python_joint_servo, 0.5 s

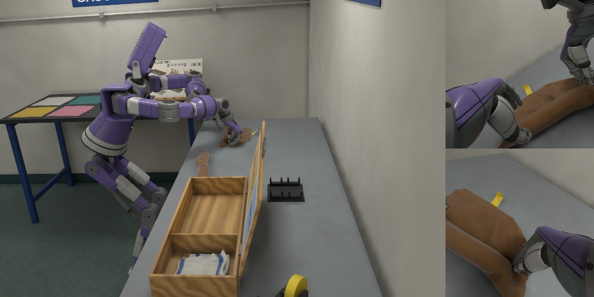R joints 120 36 -96 85 -99 65 -132, 592 -107 879, -32 11 -94, 95 12 -30, 0, tips 13 42 126, 22 49 125, 4 50 127, -12 47 122. L joints 118 37 -98 124 27 -86 100, 547 62 921, 32 -2 -95, -94 -10 -32, 50, tips 15 -15 125, 21 -79 125, 4 -80 126, -13 -80 121. Torso joints 367. Base. Camera 794 -2087 1628, -12 92 -37, 99 10 -6
right.servo_j([2.099, 0.628, -1.670, 1.486, -1.722, 1.132, -2.302])
right.gripper.move(0.000)
right.move_thumb(0.013, 0.042, 0.126)
right.move_index(0.022, 0.049, 0.125)
right.move_middle(0.004, 0.050, 0.127)
right.move_ring(-0.012, 0.047, 0.122)
left.servo_j([2.060, 0.640, -1.716, 2.160, 0.466, -1.507, 1.741])
left.gripper.move(0.050)
left.move_thumb(0.015, -0.015, 0.125)
left.move_index(0.021, -0.079, 0.125)
left.move_middle(0.004, -0.080, 0.126)
left.move_ring(-0.013, -0.080, 0.121)
torso.move(0.367)
base.move(0.000, 0.000, 0.000)

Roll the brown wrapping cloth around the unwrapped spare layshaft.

right.move_thumb(0.019, 0.077, 0.108)
right.move_index(0.019, 0.029, 0.115)
right.move_middle(0.005, 0.037, 0.120)
right.move_ring(-0.012, 0.048, 0.122)
left.servo_j([1.987, 0.612, -1.761, 2.135, 0.325, -1.509, 1.787])
left.move_thumb(0.015, -0.014, 0.125)
left.move_index(0.021, -0.080, 0.125)
